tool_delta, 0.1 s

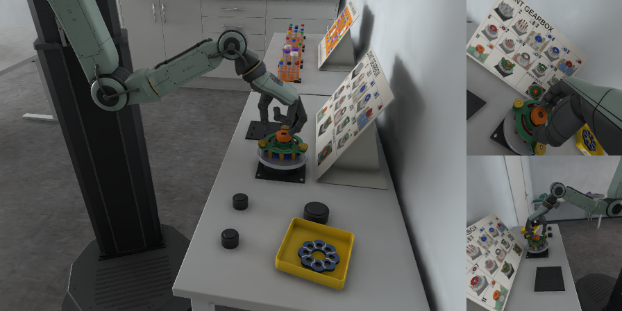R 122 466 866, 0 100 0, 98 -1 -20, 47, tips 19 23 149, 31 89 150, 8 89 150, -13 48 76. Base. Camera 603, -1 54 84, 100 2 0

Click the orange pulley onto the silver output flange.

R500486499500500500501t500499500i500500500m500500500r500500503 B500500500
